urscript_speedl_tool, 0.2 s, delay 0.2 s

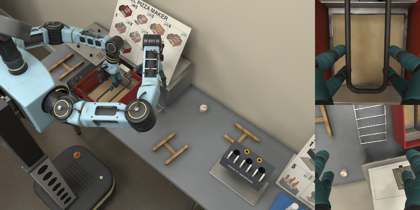R -15 1086 843, 0 100 0, -59 0 81, 110, tips 18 -63 131, 19 63 131, -19 63 131, -19 -63 131. L -235 1236 931, -22 94 -27, -76 1 65, 58, tips 18 36 131, 19 -37 131, -19 -34 131, -19 32 131. Base. Camera 2237, 0 84 54, 100 -1 0

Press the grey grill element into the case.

speedl(in_tool([0.000, 0.000, 0.000, 0.00, 0.00, 0.00]), a=5) # right
rq_move(5) # right
set_thumb([0.000, 0.000, 0.000]) # right
set_index([0.000, 0.000, 0.000]) # right
set_middle([0.000, 0.000, 0.000]) # right
set_ring([0.000, 0.000, 0.000]) # right
speedl(in_tool([-0.012, 0.000, 0.029, 0.00, 0.00, 0.00]), a=5) # left
rq_move(158) # left
set_thumb([0.000, 0.000, 0.000]) # left
set_index([0.000, 0.000, 0.000]) # left
set_middle([0.000, 0.000, 0.000]) # left
set_ring([0.000, 0.000, 0.000]) # left
set_base([0.000, 0.000, 0.00])
